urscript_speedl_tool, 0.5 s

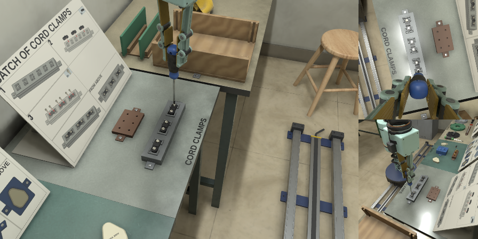R -11 512 746, 0 100 1, -79 -1 61, 32. Camera 726, 0 71 70, 100 0 0

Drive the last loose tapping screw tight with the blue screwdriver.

speedl(in_tool([0.004, -0.006, 0.008, 0.01, -0.01, 1.27]), a=5)
rq_move(255)
